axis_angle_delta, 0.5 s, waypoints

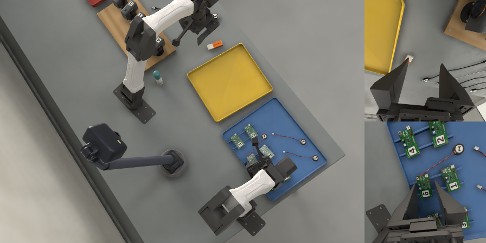R 226 -207 21, 11 39 -91, 96 -28 -1, 44. L 396 297 97, 1 3 -100, 0 100 3, 75. Camera -77 -453 1834, 11 29 -95, 72 -68 -12

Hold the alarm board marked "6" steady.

right position: 0.2 0.2 -0.3; rotation: 0.94 -0.33 -0.02 1.1; gripper: 4.0
